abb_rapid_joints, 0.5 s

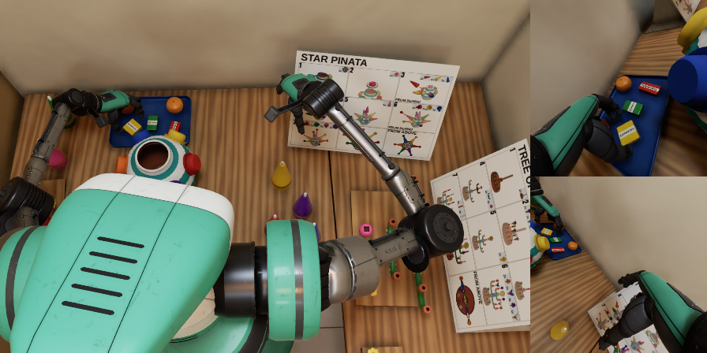R joints 36 64 -29 122 61 -74 23, 462 -233 303, 0 -1 -100, 94 34 0, 96, tips 15 -12 123, 23 106 124, 6 106 125, -10 40 66, -21 39 60. L joints 48 30 -47 47 85 -53 -47, 583 230 49, -11 -11 -99, -74 67 1, 57, tips 15 -11 125, 24 -83 125, 6 -83 125, -10 -40 66, -21 -39 60. Torso joints 346. Base. Camera -131 -160 1312, 38 0 -92, -2 -100 0
T_ROB_R: MoveAbsJ [35.9,64.0,-28.8,122.1,60.5,-73.6,23.4], vmax, fine, tool0;
T_ROB_R: g_MoveTo 96.0;
T_ROB_R: Set_thumb [15.1,-12.3,123.0];
T_ROB_R: Set_index [23.2,105.5,124.3];
T_ROB_R: Set_middle [6.1,106.3,125.3];
T_ROB_R: Set_ring [-10.1,40.0,66.3];
T_ROB_R: Set_little [-21.5,38.9,59.8];
T_ROB_L: MoveAbsJ [47.6,30.0,-46.9,46.9,85.3,-53.1,-47.4], vmax, fine, tool0;
T_ROB_L: g_MoveTo 57.5;
T_ROB_L: Set_thumb [15.3,-10.6,124.6];
T_ROB_L: Set_index [23.9,-83.0,125.4];
T_ROB_L: Set_middle [6.0,-83.1,125.0];
T_ROB_L: Set_ring [-9.9,-40.2,66.2];
T_ROB_L: Set_little [-21.3,-39.2,59.8];
Set_torso [345.7];
Set_base [0.0,0.0,0.0];

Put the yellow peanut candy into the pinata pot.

T_ROB_R: Set_thumb [14.9,-12.0,123.1];
T_ROB_R: Set_index [23.1,105.7,124.2];
T_ROB_R: Set_middle [6.2,106.3,125.3];
T_ROB_R: Set_ring [-10.1,40.7,65.9];
T_ROB_R: Set_little [-20.9,38.9,60.0];
T_ROB_L: MoveAbsJ [47.9,25.9,-46.0,38.9,86.3,-51.5,-53.5], vmax, fine, tool0;
T_ROB_L: g_MoveTo 40.1;
T_ROB_L: Set_thumb [15.4,-18.9,124.7];
T_ROB_L: Set_index [23.9,-73.1,125.4];
T_ROB_L: Set_middle [6.0,-73.4,125.1];
T_ROB_L: Set_little [-21.0,-39.3,59.8];
